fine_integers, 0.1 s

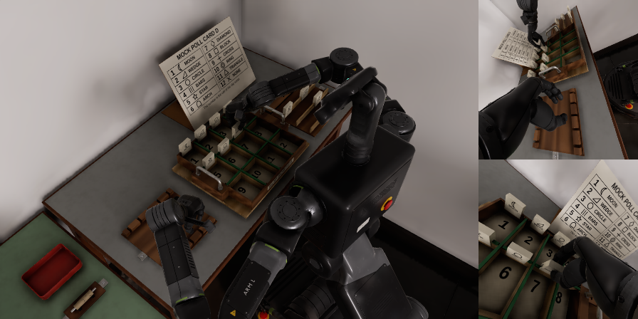R 517 -40 106, -3 -2 -100, 98 18 -3, 10, tips 14 31 124, 23 55 125, 6 57 125, -10 43 56, -22 42 51. L 256 348 165, 0 0 -100, -54 84 0, 30, tips 15 -25 124, 24 -70 125, 7 -69 125, -10 -41 66, -22 -39 60. Base. Camera -261 634 1150, 48 -42 -77, -66 -75 1
51659,-3959,10597,-20073,-24030,487,1043,1430,3064,12378,2349,5544,12514,607,5671,12544,-1022,4294,5553,-2194,4184,5066,25600,34812,16451,-8858,30105,-33,2982,1475,-2463,12420,2380,-6959,12512,652,-6930,12516,-1002,-4051,6611,-2162,-3935,5956,0,0,0

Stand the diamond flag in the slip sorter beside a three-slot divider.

51622,-4085,10029,-20080,-24033,476,0,1569,4117,12087,2277,4962,12341,581,5230,12337,-1056,4243,5602,-2153,4182,5069,25602,34766,16464,-8851,30088,-23,3021,1489,-2384,12426,2378,-6965,12511,649,-6936,12513,-1007,-4003,6540,-2137,-3937,5968,-11,-23,-2
